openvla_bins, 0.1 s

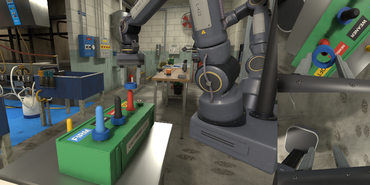R 368 -131 1087, -1 97 24, 48 -20 85, 42. L -35 -44 720, 0 97 24, -98 5 -18, 53. Base. Camera 382, 0 -97 -23

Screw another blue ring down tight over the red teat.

128 128 128 128 128 128 97 128 132 129 128 126 128 102 128 128 128
